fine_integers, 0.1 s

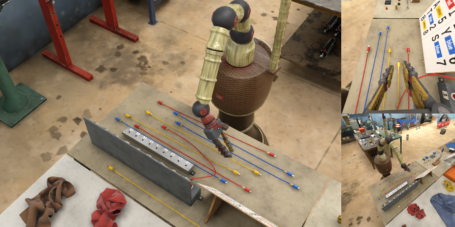R 549 333 160, -12 54 -83, 98 20 -1, 28. Base. Camera 1509 977 1792, -44 -48 -76, -69 72 -6
54947,33329,15962,-16690,-20454,-4963,2773,0,0,0

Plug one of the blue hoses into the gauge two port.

52888,37056,16046,-14335,-23567,-3069,2775,5,9,3
